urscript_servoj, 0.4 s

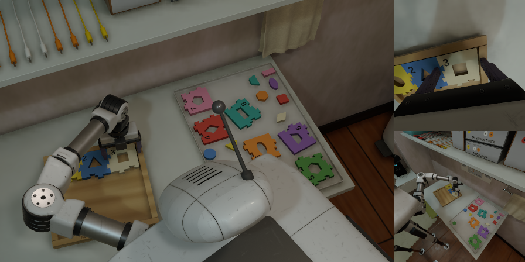R joints -44 101 97 109 82 81 -41, 706 -76 37, -1 2 -100, -39 -92 -2, 96. Torso joints 534. Base. Camera -118 264 1426, 45 -34 -83, -60 -80 1
servoj([-0.7703, 1.7677, 1.6983, 1.9058, 1.4272, 1.4098, -0.7075])
rq_move(33)
set_torso([0.534])
set_base([0.000, 0.000, 0.0000])

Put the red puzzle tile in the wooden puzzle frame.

servoj([-0.7146, 1.7817, 1.6524, 1.9190, 1.3973, 1.4423, -0.7965])
set_torso([0.535])
set_base([0.000, 0.000, 0.0001])
